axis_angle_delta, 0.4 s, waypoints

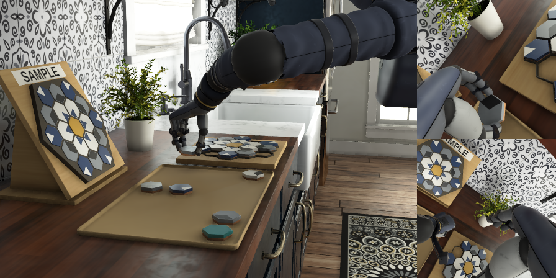R 439 35 1329, 0 0 -100, 100 0 0, 96, tips 15 -12 123, 21 106 124, 4 106 125, -13 107 122, -28 104 102. L 571 81 975, 8 -3 -100, -90 43 -8, 41, tips 15 -18 124, 24 -75 125, 6 -75 125, -10 -43 56, -22 -42 51. Camera 148 1341 1283, 28 -94 -21, -96 -28 0

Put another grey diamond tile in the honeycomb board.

right position: 0.0 0.0 0.0
left position: -1.3 -4.7 0.0; rotation: -0.07 -0.05 -1.00 25.2; gripper: 2.7; thumb: 0.1 -1.1 -0.2; index: 0.0 0.6 -0.1; middle: 0.0 0.6 -0.1; ring: 0.0 0.0 0.0; little: 0.1 0.0 0.1
